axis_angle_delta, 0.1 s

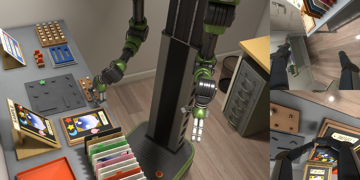R 365 -241 43, 30 -6 -95, 14 99 -2, 2, tips 0 -10 129, 12 10 131, -12 7 130. L 403 374 240, 69 32 -65, -59 -28 -76, 126, tips 0 75 145, 12 -74 147, -12 -74 147. Base. Camera 1414 688 1434, -62 -40 -68, -60 80 8

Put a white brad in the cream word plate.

right position: 2.3 5.5 -0.3; rotation: 0.16 0.05 0.99 3.0; gripper: 0.0; thumb: 0.0 0.2 0.0; index: 0.0 -0.3 -0.1; middle: 0.0 0.0 0.0
left position: 0.1 0.0 0.0
base: 0.0 0.0 0.0
